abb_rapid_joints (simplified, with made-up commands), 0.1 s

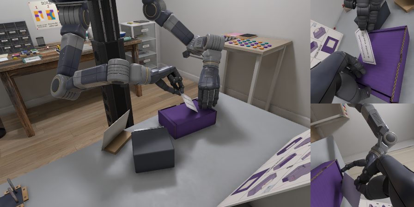R joints 40 40 -58 87 92 -62 -95, 533 -24 148, 52 48 -71, -26 88 40, 0, tips 15 42 124, 24 46 124, 7 48 125, -10 43 56, -22 42 51. L joints 30 53 -62 78 60 -69 -23, 565 73 75, 1 -1 -100, -58 81 -1, 30, tips 15 -24 124, 21 -69 125, 4 -69 125, -12 -70 121, -28 -72 109. Torso joints 566. Base. Camera 1013 -469 473, -71 50 -50, 59 80 -5
T_ROB_R: MoveAbsJ [39.8,40.5,-57.9,86.8,92.1,-62.4,-95.2], v10, fine, tool0;
T_ROB_R: g_MoveTo 0.0;
T_ROB_R: Set_thumb [15.4,41.7,123.7];
T_ROB_R: Set_index [24.0,45.7,124.2];
T_ROB_R: Set_middle [7.4,47.6,124.7];
T_ROB_R: Set_ring [-10.1,42.9,56.1];
T_ROB_R: Set_little [-21.9,42.2,51.1];
T_ROB_L: MoveAbsJ [30.2,52.8,-62.2,77.6,60.4,-68.6,-22.8], v10, fine, tool0;
T_ROB_L: g_MoveTo 30.1;
T_ROB_L: Set_thumb [15.0,-24.2,124.2];
T_ROB_L: Set_index [21.1,-69.3,125.3];
T_ROB_L: Set_middle [4.4,-69.3,125.2];
T_ROB_L: Set_ring [-12.2,-69.7,121.4];
T_ROB_L: Set_little [-27.9,-71.7,109.4];
Set_torso [566.3];
Set_base [0.0,0.0,0.0];

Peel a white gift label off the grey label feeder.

T_ROB_R: MoveAbsJ [42.1,38.1,-58.6,87.5,91.6,-63.6,-97.1], v150, fine, tool0;
T_ROB_R: Set_thumb [17.4,61.7,114.7];
T_ROB_R: Set_index [20.2,37.6,120.5];
T_ROB_R: Set_middle [4.5,36.9,117.9];
T_ROB_R: Set_ring [-10.6,42.5,55.6];
T_ROB_R: Set_little [-21.4,41.8,51.5];
T_ROB_L: MoveAbsJ [30.4,51.7,-62.5,77.1,60.2,-67.4,-23.9], v60, fine, tool0;
T_ROB_L: g_MoveTo 30.5;
T_ROB_L: Set_thumb [15.0,-23.9,124.7];
T_ROB_L: Set_ring [-12.2,-70.3,121.5];
T_ROB_L: Set_little [-27.9,-72.2,109.4];
